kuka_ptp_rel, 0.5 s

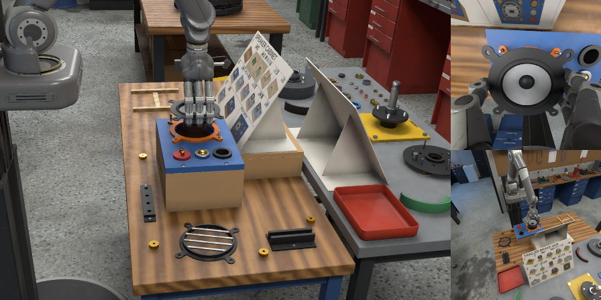R joints -11 29 5 122 -13 33 100, 490 116 1020, 0 0 -100, 1 -100 0, 144, tips 0 -83 177, 30 78 179, 0 85 177, -30 79 178. Torso joints 918. Base. Camera 293 -1406 1694, 17 87 -47, 99 -17 5

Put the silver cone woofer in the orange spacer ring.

PTP_REL {A1 0.61, A2 0.05, A3 -0.06, A4 0.37, A5 0.17, A6 -0.50, A7 -0.55}
GRIP(129.7)
